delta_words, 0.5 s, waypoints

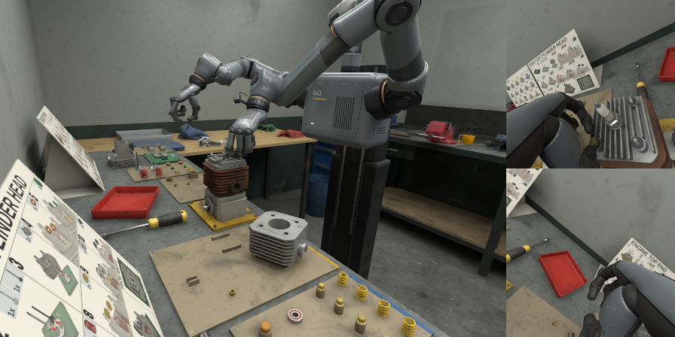R -237 142 986, 0 100 0, -83 0 -56, 9, tips 17 28 107, 26 64 109, 6 43 74, -13 40 67. L -26 199 746, 0 100 0, 44 0 90, 6, tips 16 -29 107, 25 -60 108, 6 -44 66, -13 -42 59. Base. Camera 379, 1 29 96, 100 -4 0

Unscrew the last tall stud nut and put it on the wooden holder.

R left 1 down 1 tipaway 0 open 1t500499500i500500500m500500500r500500499 L left 2 down 1 near 1 cw 37t501499500i501498500m500501509r500501507 B500500500
